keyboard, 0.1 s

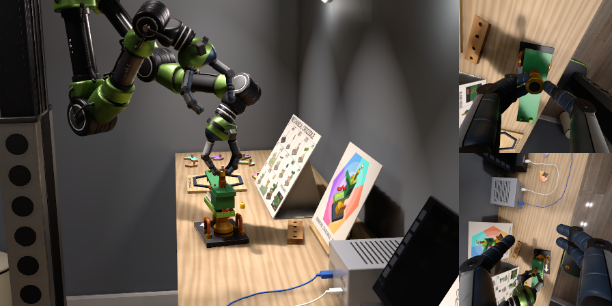R -38 206 1425, 35 92 -20, -90 27 -35, 65, tips 0 -42 145, 12 41 147, -12 41 146. L -27 440 1686, 0 100 -1, -94 0 -34, 20, tips 0 19 145, 12 -17 146, -12 -18 146. Base. Camera 650, 0 23 97, 100 1 0

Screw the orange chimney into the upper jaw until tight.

L> q10 z2 thumb 0 3 0 index 0 -2 0 middle 0 -2 0
